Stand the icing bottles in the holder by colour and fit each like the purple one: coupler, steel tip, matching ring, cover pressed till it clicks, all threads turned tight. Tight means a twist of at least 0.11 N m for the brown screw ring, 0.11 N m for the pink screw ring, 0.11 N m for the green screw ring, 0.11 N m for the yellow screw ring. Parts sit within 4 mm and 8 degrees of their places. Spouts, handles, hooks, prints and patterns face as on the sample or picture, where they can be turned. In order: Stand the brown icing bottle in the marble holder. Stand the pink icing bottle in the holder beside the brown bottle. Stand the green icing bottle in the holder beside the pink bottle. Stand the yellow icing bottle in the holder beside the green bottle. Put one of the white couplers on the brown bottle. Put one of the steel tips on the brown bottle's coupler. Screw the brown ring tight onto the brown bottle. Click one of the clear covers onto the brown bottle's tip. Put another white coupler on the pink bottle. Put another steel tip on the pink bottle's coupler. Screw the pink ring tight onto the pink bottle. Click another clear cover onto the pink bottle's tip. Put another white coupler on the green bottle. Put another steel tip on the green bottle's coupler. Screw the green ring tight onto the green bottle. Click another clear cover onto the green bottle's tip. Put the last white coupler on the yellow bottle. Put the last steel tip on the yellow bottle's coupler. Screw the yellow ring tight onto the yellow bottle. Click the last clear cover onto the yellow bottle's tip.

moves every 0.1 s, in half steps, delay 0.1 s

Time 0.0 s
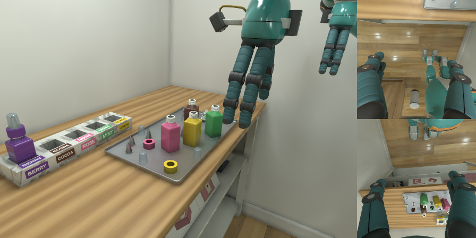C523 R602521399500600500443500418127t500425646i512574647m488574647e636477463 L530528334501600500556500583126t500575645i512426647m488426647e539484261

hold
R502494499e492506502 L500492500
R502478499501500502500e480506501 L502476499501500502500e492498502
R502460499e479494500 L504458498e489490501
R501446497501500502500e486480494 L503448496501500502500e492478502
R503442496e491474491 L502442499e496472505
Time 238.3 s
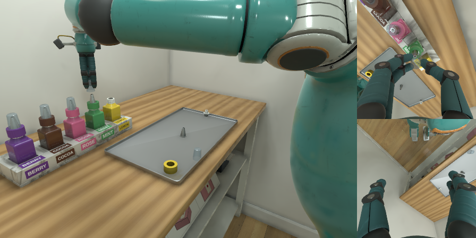C523 R605502424500600500404500471127t500425646i512574647m488574647e668470451 L432545424500600500467500595013t500516645i512485646m488487646e467498358

L504510498
L502510499
L500510500
L500512500
L500512500
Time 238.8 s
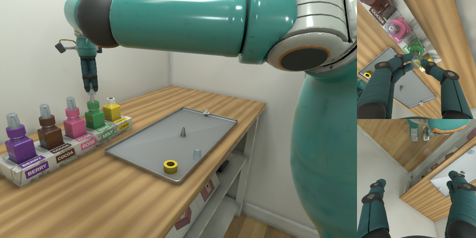C523 R605502424500600500404500471127t500425646i512574647m488574647e668470451 L433548424500600500467500595013t500516645i512485646m488487646e467499358

L500512500
L500512500
L501512502
L501512502
L500512500
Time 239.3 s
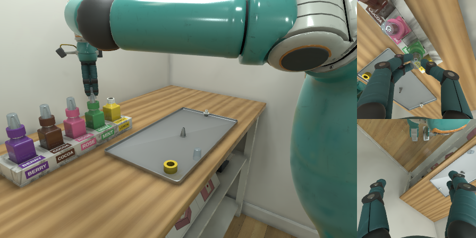C523 R605502424500600500404500471127t500425646i512574647m488574647e668470451 L433551424500600500468500595013t500516645i512485646m488487646e467500358

L499512498
L500510500
L500510500
L500512500
L500514500
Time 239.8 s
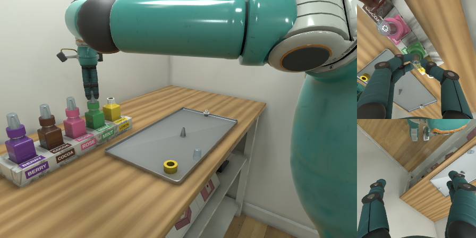C523 R605502424500600500404500471127t500425646i512574647m488574647e668470451 L433554424500600500467500595013t500516645i512485646m488487646e467501357

L500518500
L500522500
L500526500
L500530500
L500532500
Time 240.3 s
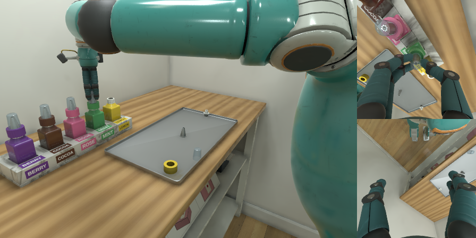C523 R605502424500600500404500471127t500425646i512574647m488574647e668470451 L433554424499600501467499594013t500516645i512486645m488488646e467502357

R496500502 L498502501
hold
hold
hold
hold
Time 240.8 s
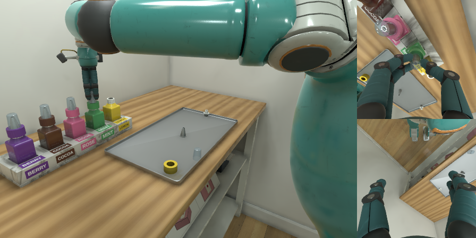C523 R605502424500600500404500471127t500425646i512574647m488574647e668470452 L433554424500600500467500595013t500516645i512485646m488487646e467502357

hold
L500504500t500492497i500507498m500507498
Lt500498500i500502500m500502500
L500502500t500501500i500499500m500499500
L500500500t500502500i500498500m500498500
L500484500t500503500i500496500m500496500
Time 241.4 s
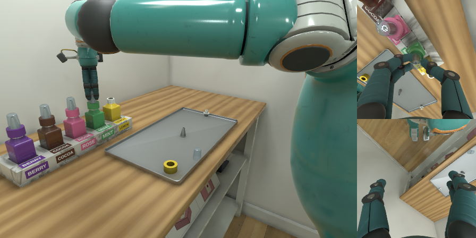C523 R605502424500600500404500471127t500425646i512574647m488574647e668470451 L433554424500600500467500595016t500518645i512484646m488486646e467501357

L503464501t500505500i500494500m500493500
L515458508t500507500i500493500m500491500
L531470515498498501500t500505500
L553488528498494501500
L572506539499490498500
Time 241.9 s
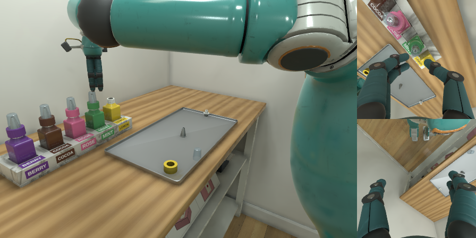C523 R605502424500600500404500471127t500425646i512574647m488574647e668470451 L440546427499600500465500594031t500525645i512476646m488476647e467499359

L584520544499490498500t500501500
L590524546500488500500
L592528546500488500500
L590530547502488499500
L590534547502490499500
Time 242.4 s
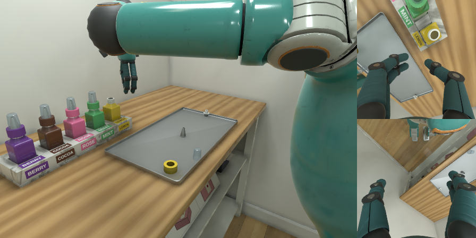C523 R605502424500600500404500471127t500425646i512574647m488574647e668470451 L464553439500600500455500590033t500526645i512476646m488476647e469504366

L590534546500490500500
L590534546500488500500
L590534546500488500500
L590534547499490498500
L590534546500490500500
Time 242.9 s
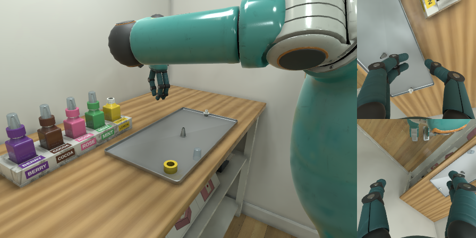C523 R605502424500600500404500471127t500425646i512574647m488574647e668470451 L489562452500600499447501585033t500526645i512476646m488476647e476512379

L589534544502488499500
L590534547502488499500
L590536546500490500500
L590536546500490500500
L590534546500488500500
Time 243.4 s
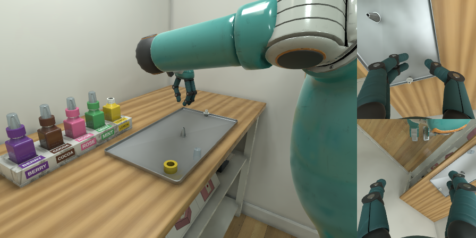C523 R605502424500600500404500471127t500425646i512574647m488574647e668470451 L513571464500600499438500579033t500526645i512476646m488476647e489518394

L590532546500488500500
L580526541502490499500
L571524535502492499500
L552518527500494500500
L536512517500496500500
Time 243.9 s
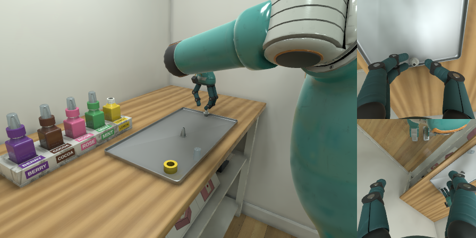C523 R605502424500600500404500471127t500425646i512574647m488574647e668470451 L534578474500600499431501573033t500526645i512476646m488476647e505521406

L516504510
L504502503
hold
hold
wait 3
L498518501
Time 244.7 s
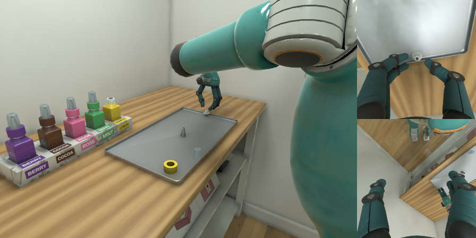C523 R605502424500600500404500471127t500425646i512574647m488574647e668470451 L536579476500600500431500572033t500526645i512476646m488476647e507522407

L495536503
L496540502
L498530501
R500500500 L500516500
L500506500
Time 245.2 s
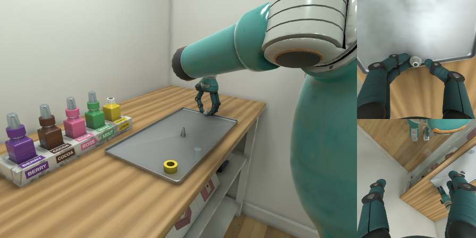C523 R605502424500600500404500471127t500425646i512574647m488574647e668470451 L535587476500600499431501572033t500526645i512476646m488476647e508525406

hold
hold
Lt500496500i500504500m500505500
hold
Lt500496500m500505500
Lt500496500i500504500m500505500
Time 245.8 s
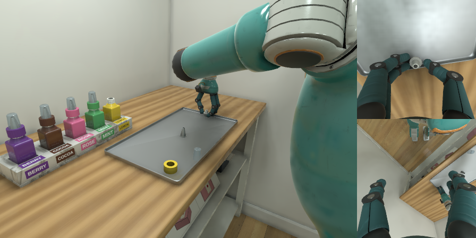C523 R605502424500600500404500471127t500425646i512574647m488574647e668470451 L535587476500600500431500572025t500522645i512479646m488480647e508525406

Lt500496500i500504500m500505500
Lt500496500m500505500
Lt500496500i500504500m500502500
Lt500501500i500504500m500500499
Lt500499499i500499500m500502499
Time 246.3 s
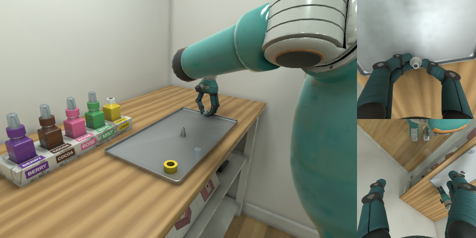C523 R605502424500600500404500471127t500425646i512574647m488574647e668470451 L535587476500600500431500572019t500519646i512483647m488483647e508525406

Lt500496498i500501499m500505498
Lt500493498i500502499m500506499
L500496500i500503499m500505499
L498480501
L495464498i500504499m500505498
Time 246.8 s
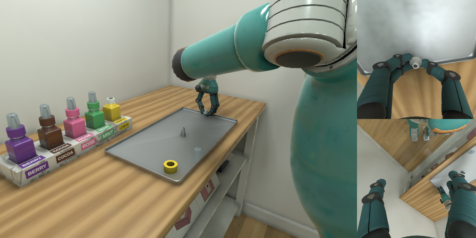C523 R605502424500600500404500471127t500425646i512574647m488574647e668470451 L535585476500600499431500572018t500518645i512483646m488484647e508524407

L474460489
L449460480m500506498
L427460473t500494498e446490465
L413462467500500500500e441488456
L406466463
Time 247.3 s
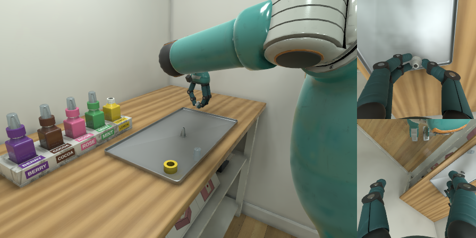C523 R605503424500600500404500471127t500425646i512574647m488574647e668470451 L520574470500600500431500572018t500518645i512483646m488484647e496520400

L404464463
L405470462
L404468463
L402470464
L401472462
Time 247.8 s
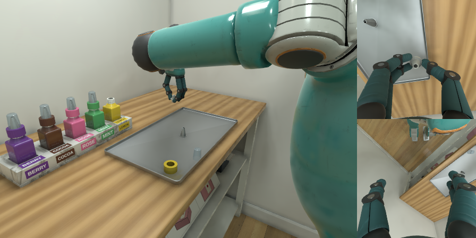C523 R605502424500600500404500471127t500425646i512574647m488574647e668470451 L493565460500600500431500572018t500518645i512483646m488484647e482514387

L404472463
L404472463
L404474463
L403474461
L403476461
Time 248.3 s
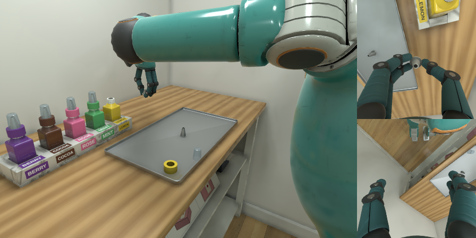C523 R605502424500600500404500471127t500425646i512574647m488574647e668470451 L467558450500600500431500572018t500518645i512483646m488484647e474508376

L404476463
L413478467
L423480470
L443486478
L460492485
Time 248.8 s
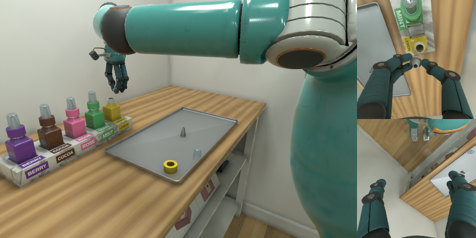C523 R605502424500600500404500471127t500425646i512574647m488574647e668470451 L445553442500600500431500572018t500518645i512483646m488484647e472503373

L480504492
L495512498
L500512500
hold
hold
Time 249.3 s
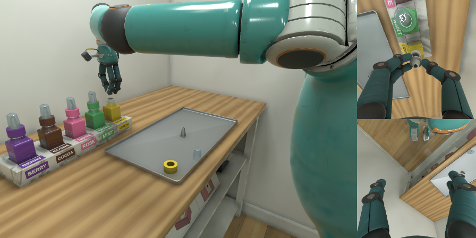C523 R605502424500600500404500471127t500425646i512574647m488574647e668470451 L442554441500600500431500572018t500518645i512483646m488484647e472503372

hold
L500502500
L502506499
L501510497
L499510498
L500512500
L500512500
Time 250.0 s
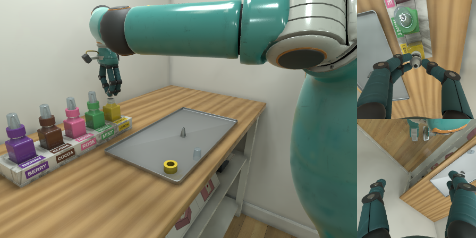C523 R605502424500600500404500471127t500425646i512574647m488574647e668470451 L442556440500600500431500572018t500518645i512483646m488484647e472504372

L500512500
L500512500
L500512500
L500512500
L500512500
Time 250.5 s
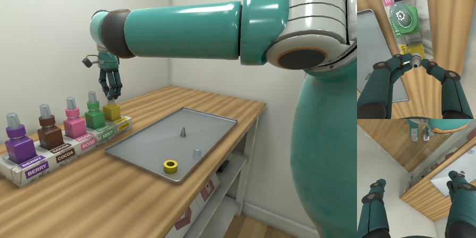C523 R605502424500600500404500471127t500425646i512574647m488574647e668470451 L442559440500600500431500572018t500518645i512483646m488484647e472506372

L500512500
L500510500
L500508500
L500500500
hold
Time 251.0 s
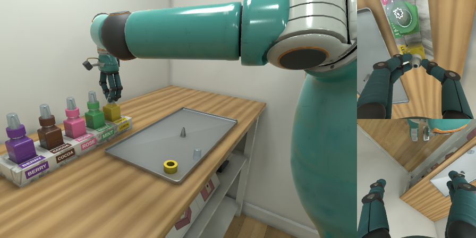C523 R605502424500600500404500471127t500425646i512574647m488574647e668470451 L442561440500600500431500572017t500518645i512483646m488484646e472506372

hold
hold
Li500505499m500505499
hold
Lt500497499i500503499m500503499
Lt500499500i500500499m500501500
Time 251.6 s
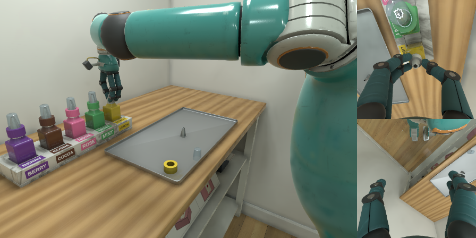C523 R605502424500600500404500471127t500425646i512574647m488574647e668470451 L442561440500600500431500572017t500518645i512483646m488484647e472506372

Lt500501500i500499500m500499500
Lt500503500i500497500m500497500
Lt500504500i500496500m500496500
Lt500505500i500494500m500493500
Li500496500
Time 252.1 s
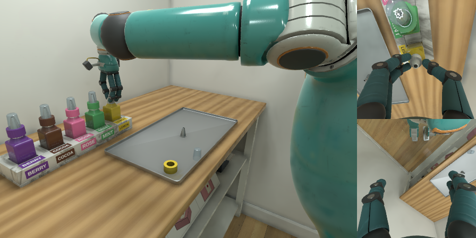C523 R605502424500600500404500471127t500425646i512574647m488574647e668470451 L442561440500600500431500572024t500522645i512480646m488481647e472506372

hold
Li500499500
hold
L500492500
L500474500
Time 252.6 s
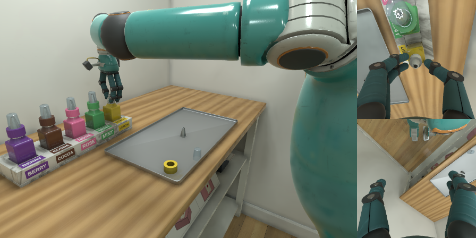C523 R605502424500600500404500471127t500425646i512574647m488574647e668470451 L442560440500600500431500572031t500525645i512477646m488476647e472506372

L504458500
L516458496500498500500
L532472492500496500500
L557494488500494500500
L578514484499490498500
